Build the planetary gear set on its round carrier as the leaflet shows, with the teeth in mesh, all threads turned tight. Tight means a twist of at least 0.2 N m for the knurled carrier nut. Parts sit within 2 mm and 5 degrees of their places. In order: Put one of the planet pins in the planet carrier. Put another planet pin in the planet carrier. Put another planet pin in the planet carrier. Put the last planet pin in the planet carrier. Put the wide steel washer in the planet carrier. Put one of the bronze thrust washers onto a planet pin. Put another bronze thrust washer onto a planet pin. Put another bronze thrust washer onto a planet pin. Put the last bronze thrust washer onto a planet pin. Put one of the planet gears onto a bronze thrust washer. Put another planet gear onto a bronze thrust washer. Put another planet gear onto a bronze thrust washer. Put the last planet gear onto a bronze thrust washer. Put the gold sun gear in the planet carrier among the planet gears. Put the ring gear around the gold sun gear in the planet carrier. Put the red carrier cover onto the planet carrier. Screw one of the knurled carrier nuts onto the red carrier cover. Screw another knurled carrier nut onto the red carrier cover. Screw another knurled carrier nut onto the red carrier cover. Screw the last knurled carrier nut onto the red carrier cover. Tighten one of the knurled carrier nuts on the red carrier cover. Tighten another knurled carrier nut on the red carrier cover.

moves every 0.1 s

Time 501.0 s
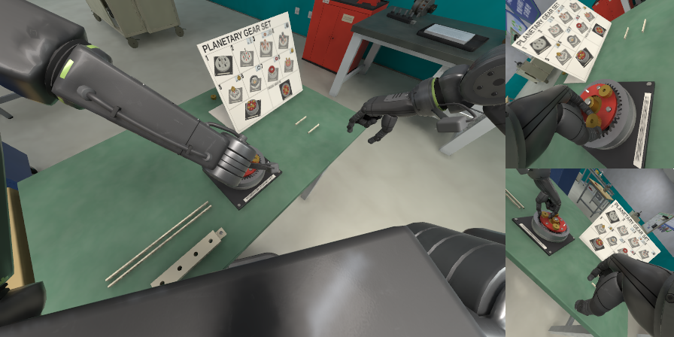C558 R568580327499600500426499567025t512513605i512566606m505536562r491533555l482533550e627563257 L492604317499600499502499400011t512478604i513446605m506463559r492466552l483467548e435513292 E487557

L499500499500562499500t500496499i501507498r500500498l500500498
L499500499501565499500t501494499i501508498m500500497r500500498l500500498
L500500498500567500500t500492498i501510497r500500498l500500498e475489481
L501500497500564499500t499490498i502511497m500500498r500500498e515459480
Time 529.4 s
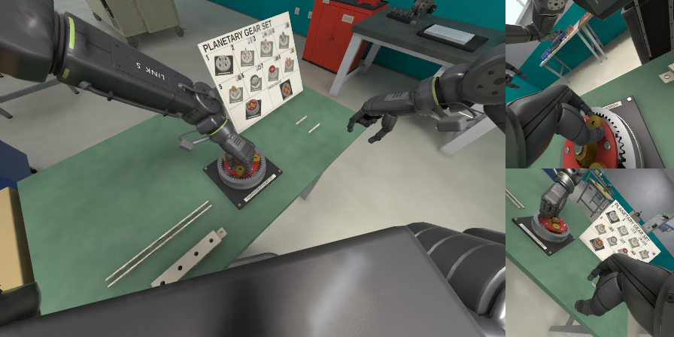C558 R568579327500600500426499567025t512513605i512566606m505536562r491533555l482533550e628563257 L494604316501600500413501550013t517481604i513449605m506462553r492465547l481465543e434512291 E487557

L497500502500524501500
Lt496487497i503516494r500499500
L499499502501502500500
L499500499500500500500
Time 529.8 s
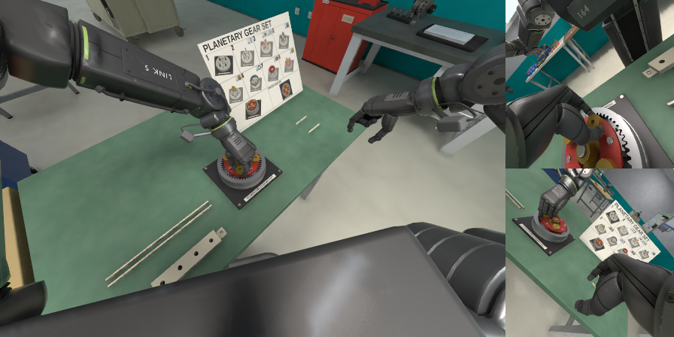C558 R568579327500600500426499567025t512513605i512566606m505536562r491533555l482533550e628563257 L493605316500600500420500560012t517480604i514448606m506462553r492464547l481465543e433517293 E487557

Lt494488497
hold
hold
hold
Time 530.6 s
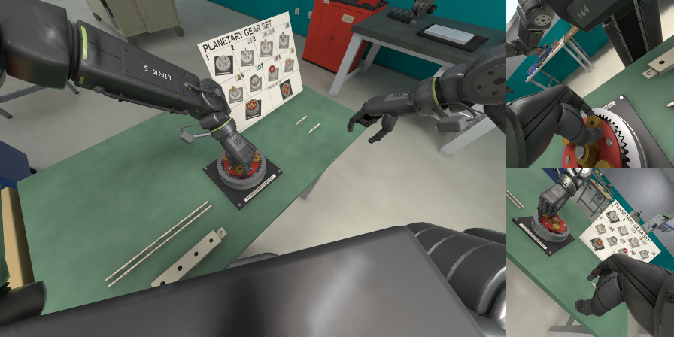C558 R568580327500600500426499567025t512513605i512566606m505536562r491533555l482533550e628563257 L493605316500600499420500560012t513481604i514449606m506462553r492464547l481465543e433516293 E487557

Lt499487497
Lt500494499i501507498
Lt500501500i500499500
hold
Lt500501500i500498500
Lt500502500i500498500
L499499499t500503500i500497500
Lt499503500
Lt499501500i499496500m500501502r500500501l500500501
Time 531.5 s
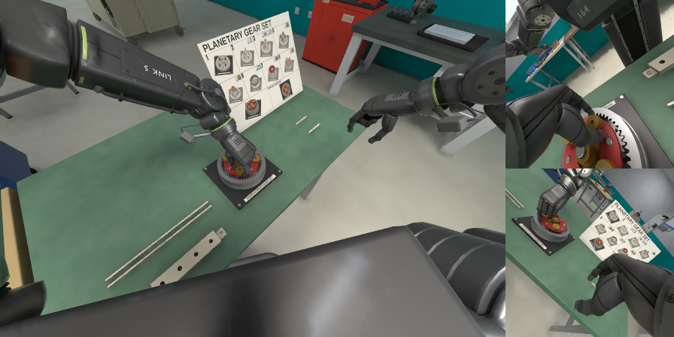C558 R568580326500600500426499567025t512513605i512566606m505536562r491533555l482533550e628563257 L493605316500600500420500560019t514485604i514444606m506462553r492464547l481465543e432516293 E487557

Lt499498500i499496500m500500505r500503503l501502502
Lt499497500m500500506r500502505l501502504
Lt500496500m500500505r500501503l500501503
Lm499500505r500500502l500500502
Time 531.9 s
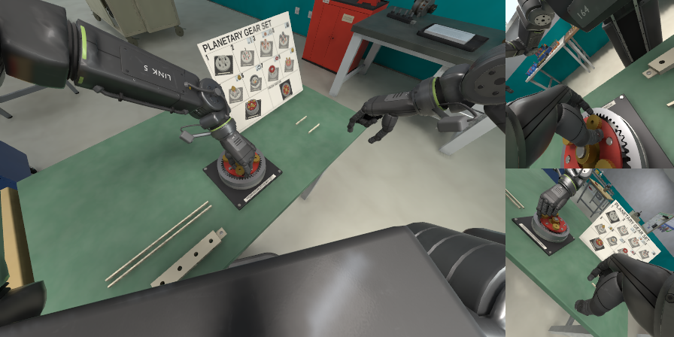C558 R568580326500600500426499567025t512513605i512566606m505536562r491533555l482533550e628563257 L493605316500600500420500560018t513483604i513441606m506463558r492466551l482467546e432516293 E487557

Lt500498500r500500502l500500503
Ll500500502
Lm500500501r500500502
Lt500498500r500500502l500500501
L499500500500497500500
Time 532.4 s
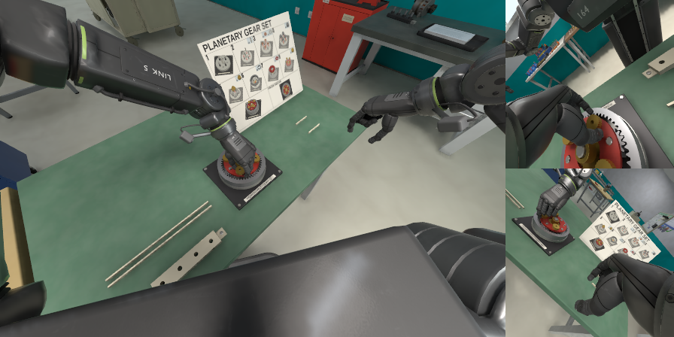C558 R568580326500600500426499567025t512513605i512566606m505536562r491533555l482533550e628563257 L493605316500600500420500560018t513482604i513440606m505463562r492466554l482467549e433516293 E487557

L500500502501494500500e495502500
L500499503501479500500l501500501
L500499502501461500500t499498500
L499499500500445500500
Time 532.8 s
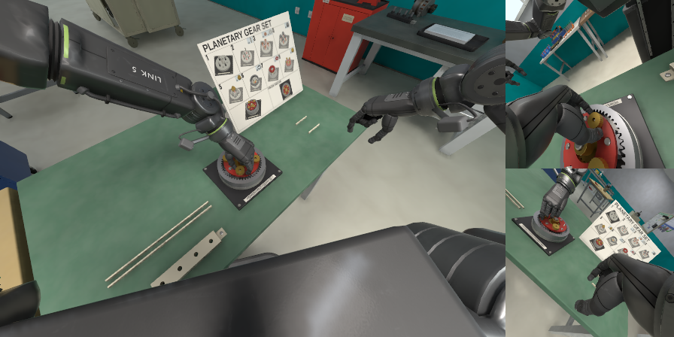C558 R568580326500600500426500567025t512513605i512566606m505536562r491533555l482533550e628563257 L493605317500600500406499533016t512481604i513440606m505463562r492466555l482467550e430515291 E487557

L499499499500438500500
L498499499500435500500
L498499499500435500500
L499499499501435500500t502498500
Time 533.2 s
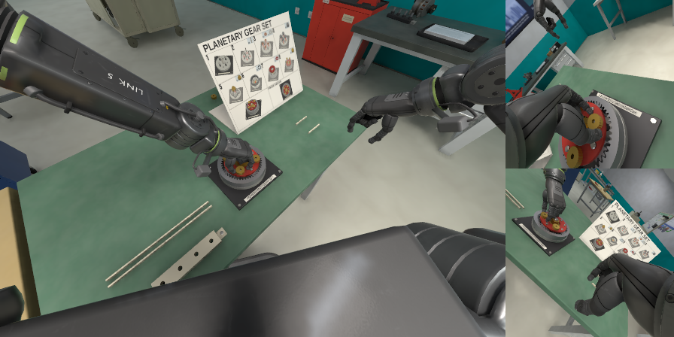C558 R568580327500600500426500567025t512513605i512566606m505536562r491533555l482533550e628563257 L493605317500600499410499457017t511481605i513440606m505463562r492466555l482467550e430505284 E487557

L499499500501435500500e521487494
L499499499501435500500t503497500e513501505
L498500498500436500500e503518516
L497501498500436501500t504495499e500534527
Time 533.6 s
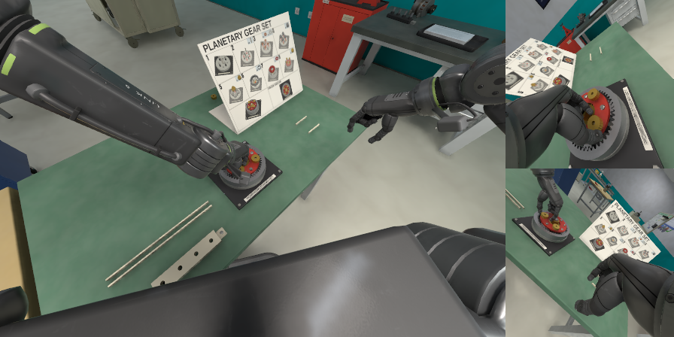C558 R568580327500600500426499567025t512513605i512566606m505536562r491533555l482533550e628563257 L493604318501600500467500405019t511483605i513440606m505463562r492466555l482467550e434504285 E487557

L497501497499436501500t504495499e511535528
L498500497500449502500t503495499
L499500498500470501500i499497500
hold
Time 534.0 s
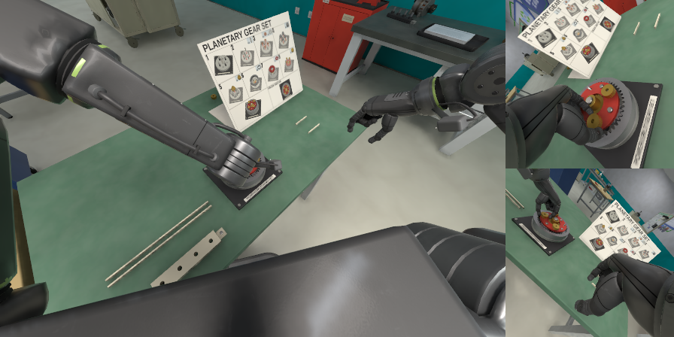C558 R568580327500600500426499567025t512513605i512566606m505536562r491533555l482533550e628563257 L492605317500600500521500402016t514481604i513441606m505463562r492466555l482467550e438513292 E487557

Li499501499r500500501
Lt499500500i500505500
hold
Li500504500
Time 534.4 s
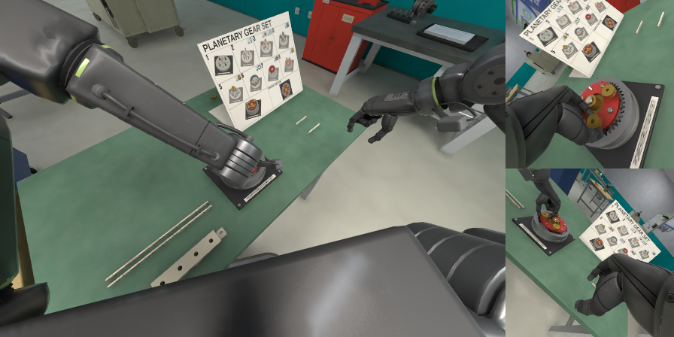C558 R568580327500600500426499567025t512513605i512566606m505536562r491533555l482533550e628563257 L492605317500600500522500403015t513481605i513445606m505463562r492466556l482467550e439513292 E487557

Lt499500500i500506500
hold
Lt500496499i501503499
Lt500490498i501508497m500500499r500500498l500500499
Lt501485496i502513495m500500497l500500498
Lt501484496i502514495r500500497
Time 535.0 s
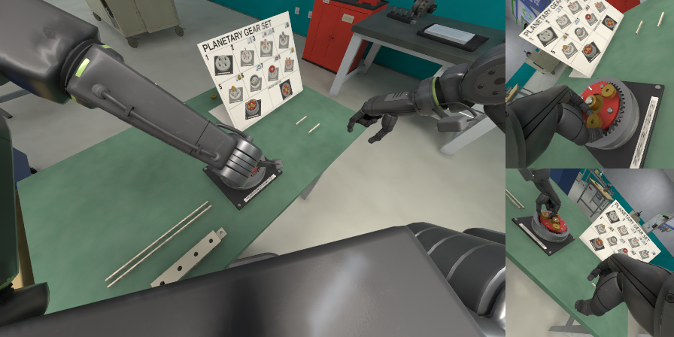C558 R568580327500600500426499567025t512513605i512566606m505536562r491533555l482533550e628563257 L492605317500600500522500403012t513480604i513447605m505463560r492466554l482467549e439513292 E487557

Li502514495m500500497l501500498
Lm500500497r500500498l501500498
Lr500500498
Lm500500497r500500498l500500498
hold
L500499499500512500500m500500498r500500498l500500498e486506501
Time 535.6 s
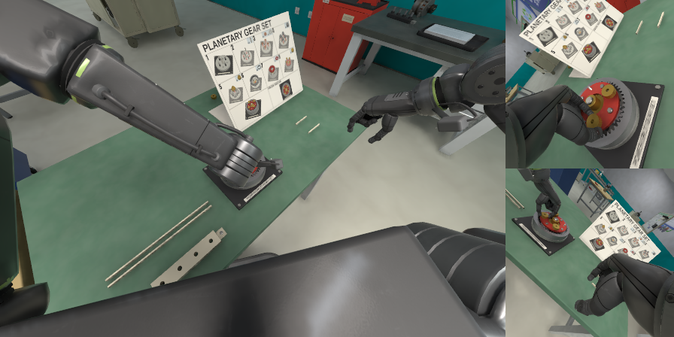C558 R568580327500600500426499567025t512513605i512566606m505536562r491533555l482533550e628563257 L492605317500600500522500402012t513480604i513447605m505463556r492467551l482467546e439513292 E487557

L500499499500531500500m500500498r500500498e459520503
L500499499500547500500e443525499
L499499499500555500500
L499500499500557499500m500499498r500499499l500499499e457506485
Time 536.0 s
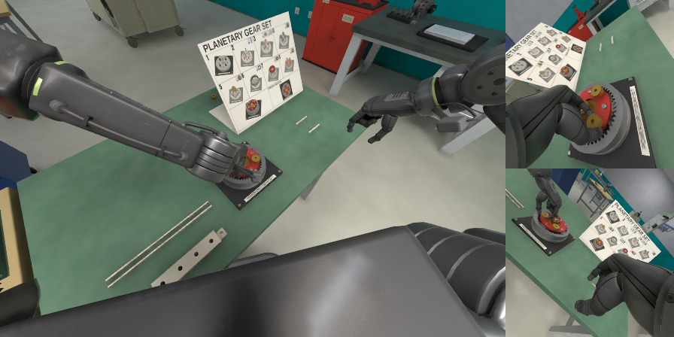C558 R568580327500600500426499567025t512513605i512566606m505536562r491533555l482533550e628563257 L493605317499600499468499405012t514480604i513447605m505463554r492467549l482467544e424519292 E487557

L500500498500557499500
L500500498500557499500e496476483
L501500498500558499500
L501498501501553498500r499499499l500499499e565445484
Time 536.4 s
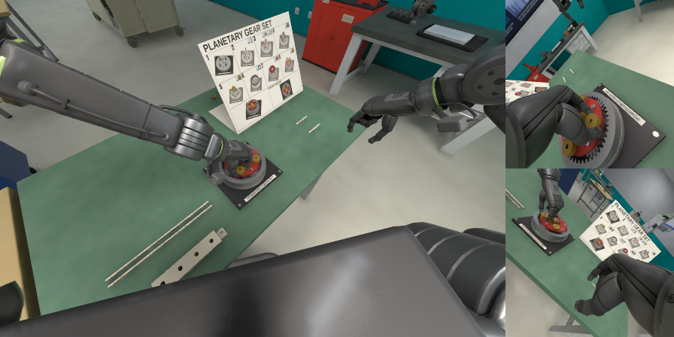C558 R568580327500600500426500567025t512513605i512566606m505536562r491533555l482533550e628563257 L494605317499600499414499449012t512479604i513447605m505462552r492466548l482466544e422512286 E487557

L500496502501546498500e556465492
L498498500500541500500e531490501
L497499499499531501500i502510497r500499499
L497500499499517501500
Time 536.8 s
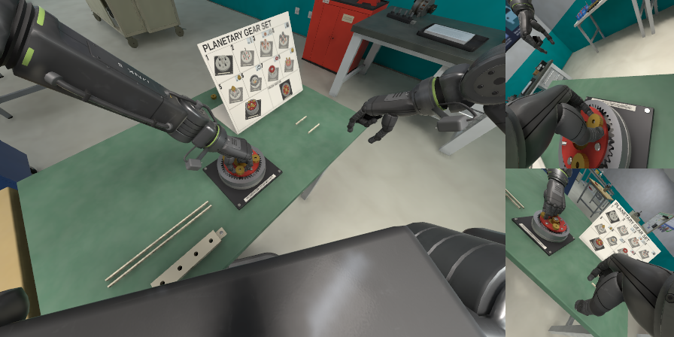C558 R568580327500600500426500567025t512513605i512566606m505536562r491533555l482533550e628563257 L493605317500600501400500492013t515480604i513448605m505462552r492465547l482465543e435504285 E487557

Lt499483496i502512496
hold
L499499500
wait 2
Lt498486496i502514495
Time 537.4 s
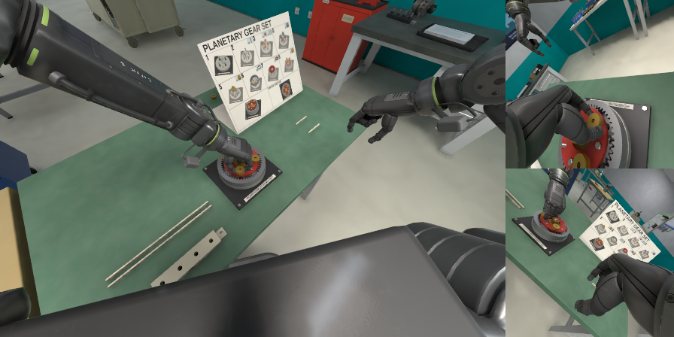C558 R568580327500600500426499567025t512513605i512566606m505536562r491533555l482533550e628563257 L493605317500600500400500495012t515479604i513447605m505462552r492464547l482465543e436504285 E487557

L499499500500496500500t499493498i501507498e496501500
L499499500500489500500t500501500i501500500e491501499
L499499500500471500500i500499500
L499499500500453500500t500501500i500498500
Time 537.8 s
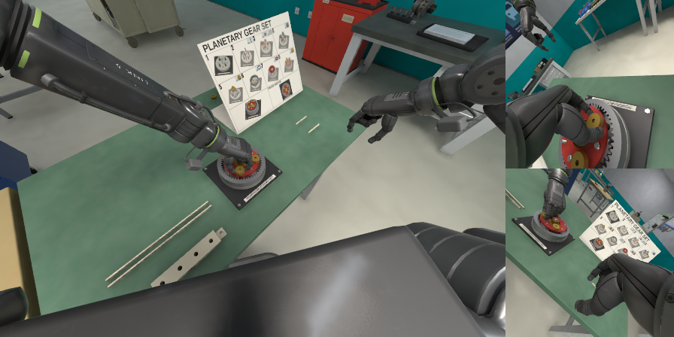C558 R568580327500600500426499567025t512513605i512566606m505536562r491533555l482533550e628563257 L493605317500600500402500481015t515481605i513446605m505462552r492464547l482465543e433504285 E487557

L499499499500441500500t500501500i499498500
L498500498500437500500t501501500i500497500e470526509
L498500497500435500500e479534517
L497500498500435501500t501500500e495536523
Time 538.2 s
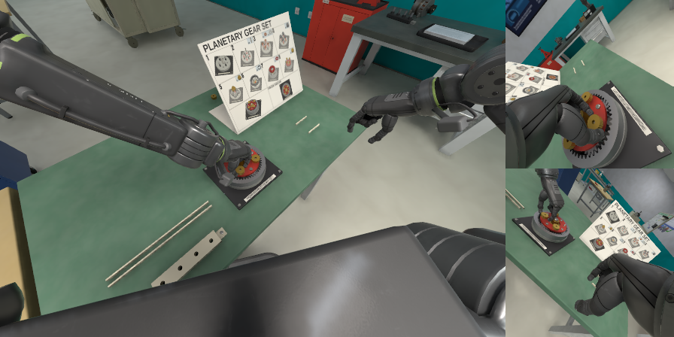C558 R568580327500600500426499567025t512513605i512566606m505536562r491533555l482533550e628563257 L493605318500600499440500420018t514484605i513443605m505462552r492464547l482465543e424511287 E487557

L498499498500435501500
L499499497501439501500t500499500i500498500m500501503r500500501l500501502
L500499497501457501500t499498500m500501505r500501503l500501503
L500500498501478500500
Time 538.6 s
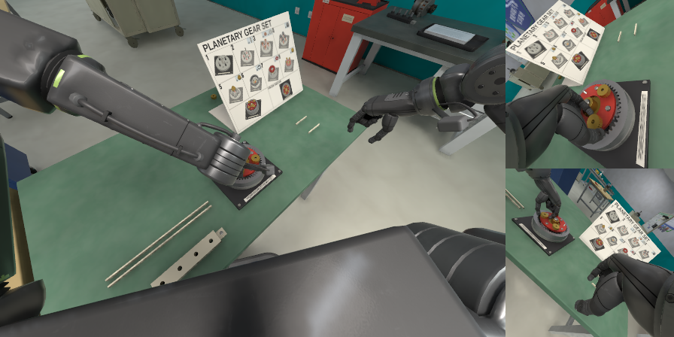C558 R568580327500600500426499567025t512513605i512566606m505536562r491533555l482533550e628563257 L493604317500600499507499400018t515483605i513442605m505463555r492465548l482466544e431517293 E487557

Lm500500503r500500503
L498500499t498497500i499502500m500500506r500501506l501501505
Lt499495500i500504500
Lt499495500
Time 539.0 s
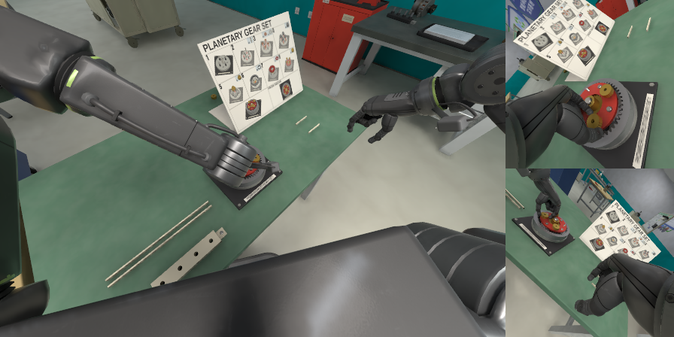C558 R568579327500600500426500567025t512513605i512566606m505536562r491533555l482533550e628563257 L493605317500600500513500401015t513481605i513443605m505463561r492466554l482467549e433518294 E487557

Lt499500500i500505500
Li500505500
Lt500494499i500504499
Lt501487497i502508497m500500498r500500498l500500498
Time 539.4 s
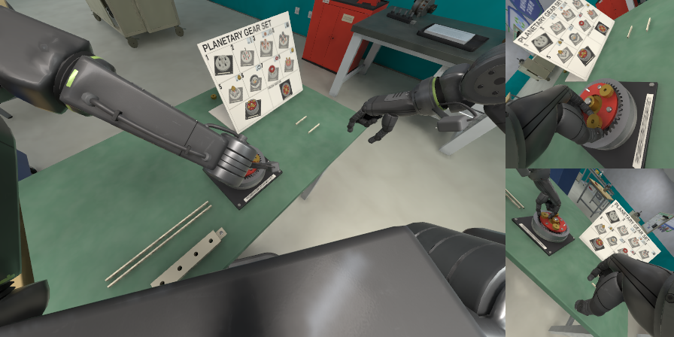C558 R568580327500600500426500567025t512513605i512566606m505536562r491533555l482533550e628563257 L492605317500600500513500401013t513481605i513446605m505463562r492466555l482467550e433518294 E487557

Lt501481495i502513495m500500497
Lr500500497
Lm500500497l501500498
Li502513496r500500498
Lm500500497r500500498l501500498
Lr500500498l500500498
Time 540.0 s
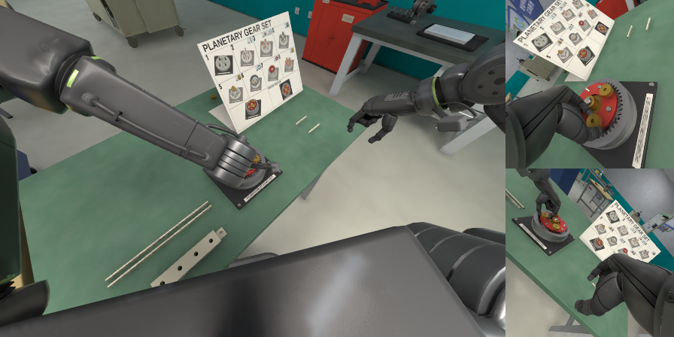C558 R568579327500600500426499567025t512513605i512566606m505536562r491533555l482533550e628563257 L493605317500600500513500401012t513479605i513446605m506463557r492466551l483467546e433518294 E487557

hold
L499499499500502500500m500500498r500500498l500500498
L500499499500513500500
L500499499500526500500e476505496
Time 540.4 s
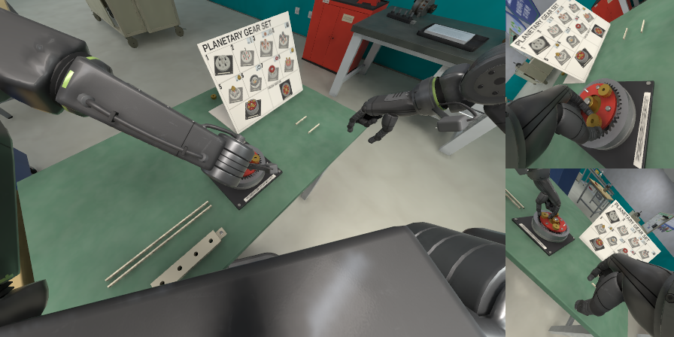C558 R568580327499600500426499567025t512513605i512566606m505536562r491533555l482533550e628563257 L493605317500600499505499400012t513479605i513446605m506463555r492467549l482467544e432518294 E487557

L500499499500535500500m500500498r500499499l500499499e465511494
L499499500500539500500
L499500500500540500500
L500499500500540499500e474499488
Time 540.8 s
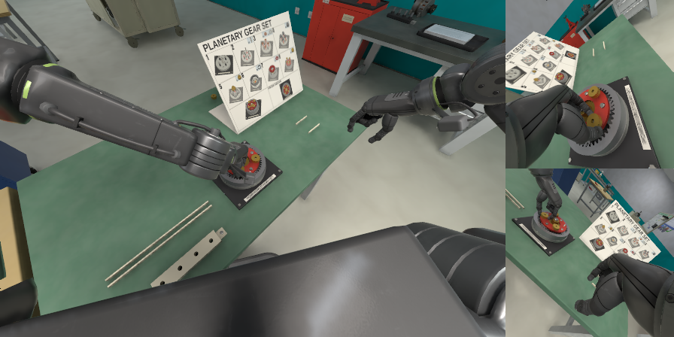C558 R568579327499600500426499567025t512513605i512566606m505536562r491533555l482533550e628563257 L493605317499600499459499409012t514479605i513446605m506463553r492466548l482466544e420521291 E487557

L500499499500540499500m500499499r499499499l500499499
L500499499500540499500e493485488
L500500499500541499500
L500500499500538499500
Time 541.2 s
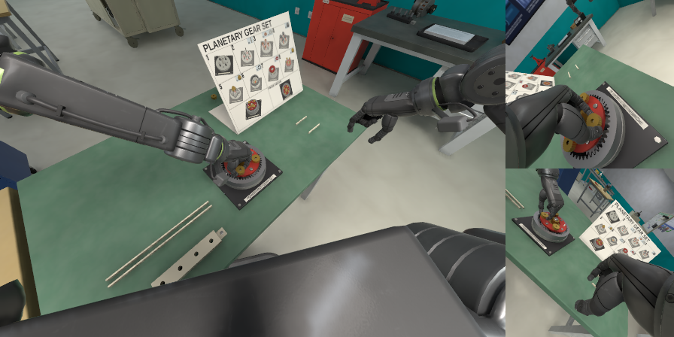C558 R568580327500600500426500567025t512513605i512566606m505536562r491533555l482533550e628563257 L493605317499600499421499439012t514478605i513446605m506462552r491465547l482465543e417517287 E487557

L500499500500526499500
L499498501501513499500
hold
hold
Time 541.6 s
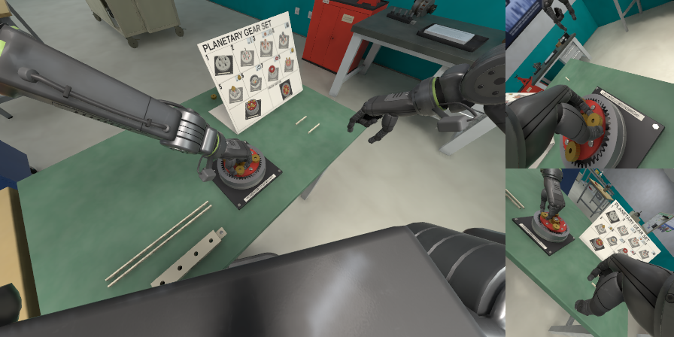C558 R568580327500600500426499567025t512513605i512566606m505536562r491533555l482533550e628563257 L493605317500600500411500454012t515479605i513446605m506462552r491465547l482465543e424508285 E487557

hold
Lt497484495i502514495r500499499
hold
Lt498488497i502510497r500499500
Lt499496499i500503499r500500501
Lt500501500i500499500
Lt500501500i500499500r500501500
Lt500502500i500498500
Lt500502500i500497500
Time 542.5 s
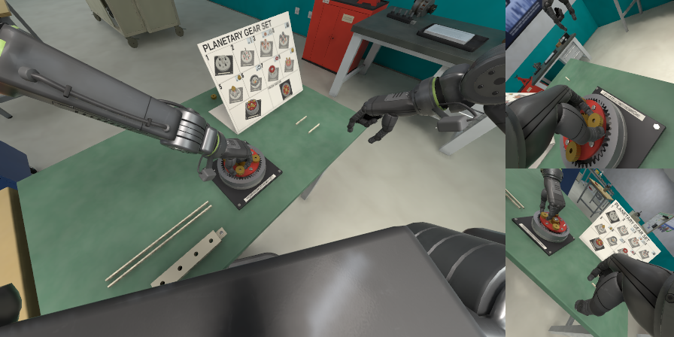C558 R568580327500600500426499567025t512513605i512566606m505536562r491533555l482533550e628563257 L493605317500600500411500454015t516481605i513445605m506462552r492465547l482465543e424508285 E487557

hold
hold
Lt499500500i500499500m500501502r500500501l500500501
Lt498499500i500499500m500501505l501503502
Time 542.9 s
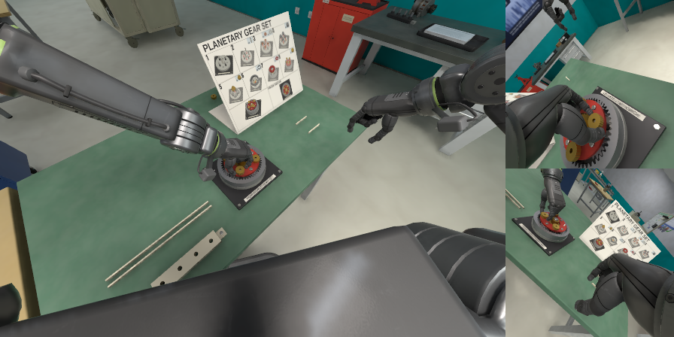C558 R568580327500600500426499567025t512513605i512566606m505536562r491533555l482533550e628563257 L493605317500600500411500453018t515482605i513442605m506462553r492465548l482465543e424508284 E487557

Li500499500m500500506r500501505l500502504
Lt498499500m500500505r500501504l500501503
Lm500500504l500500502
Lm500500502r500500502l501500501
Ll501500501
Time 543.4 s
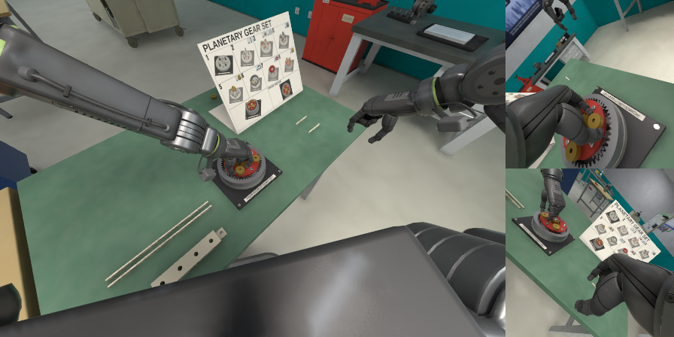C558 R568580327500600500426499567025t512513605i512566606m505536562r491533555l482533550e628563257 L493605317500600500412500453017t513482605i513441605m506463560r492466552l482467547e424508284 E487557

Lm500500501r500500502l500500501
L499500498l500500501
Ll500500501
Lr500500501l500500501
Ll500500501
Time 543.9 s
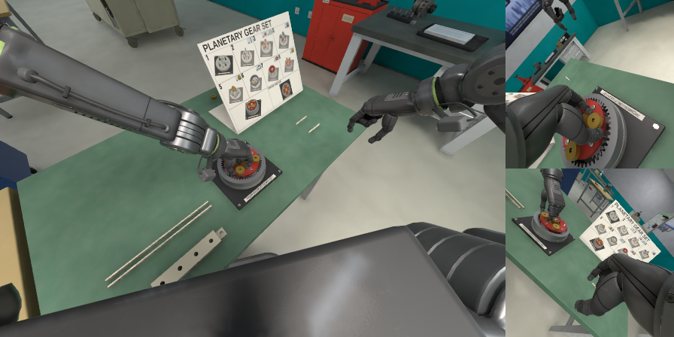C558 R568580327500600500426499567025t512513605i512566606m505536562r491533555l482533550e628563257 L493605317500600500412500453017t513482605i513441605m505463561r492466555l482467549e424508285 E487557

Lm499500501r500500501l500500501
hold
Lr500500501l501500501
L499495499m500500501
L499487499
L495481500500496500500t500505500i500494500
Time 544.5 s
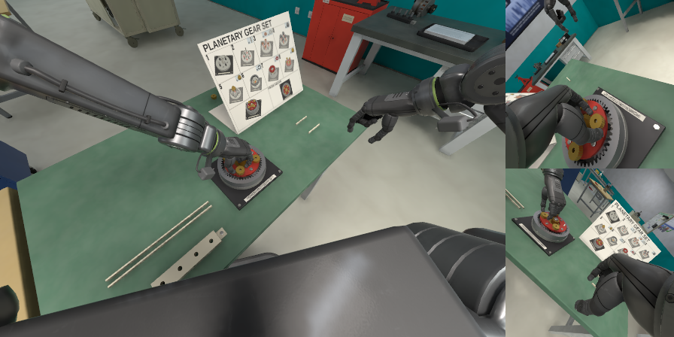C558 R568580326500600500426500567025t512513605i512566606m505536562r491533555l482533550e628563257 L493602317500600500412500453017t513482605i513441605m505463562r492466555l482467550e426506283 E487557

L488480502500490500500
L480482504500484500500
L475485506500481500500
L473486508500479500500i500499500
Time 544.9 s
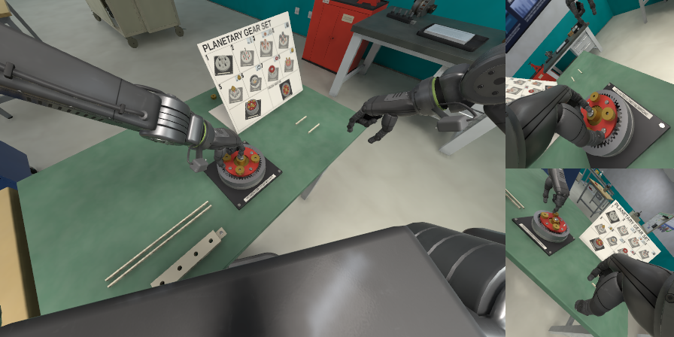C558 R568579327500600500426499567025t512513605i512566606m505536562r491533555l482533550e628563257 L486596319500600500422500437025t513486605i513435605m505463562r492466555l482467550e422501277 E487557

L473487507500479500500e467509488
L474486507500478500500e467511488
L473487506500478501500e468513488
L473488504500478501500e471513488
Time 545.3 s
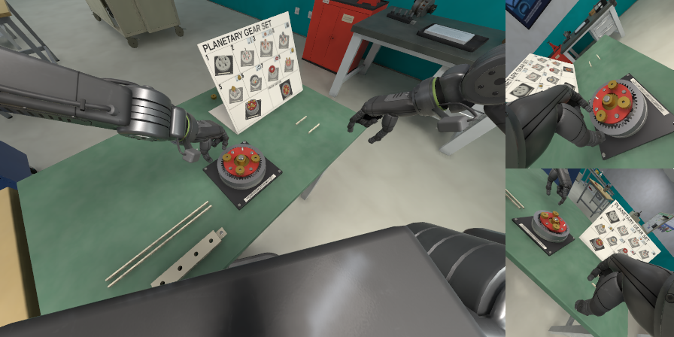C558 R568580327499600500426499567025t512513605i512566606m505536562r491533555l482533550e628563257 L477591322500600500441500419025t513487605i513434605m505463562r492466555l482467550e410505273 E487557

L472489503500479500500e473513488
L472489500500481500500e473513486
L470490497500486500500e471515482
L464490491500491501500e463522474
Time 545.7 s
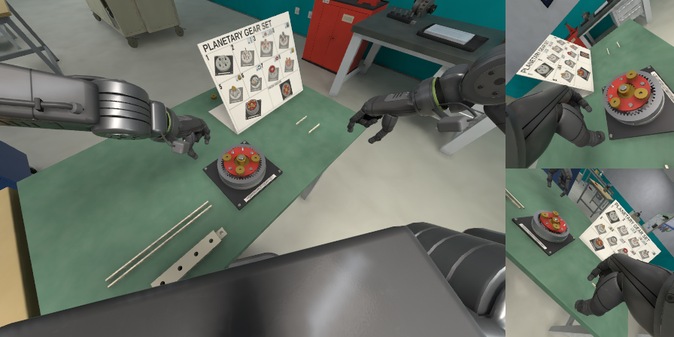C558 R568580327499600500426499567025t512513605i512566606m505536562r491533555l482533550e628563257 L467588322500600500460500408025t513487605i513434605m505463562r492466555l482467550e400510267 E487557

L456491484e452534463
L448491478e446546452
L444493473e449552443
L443494470e457555437
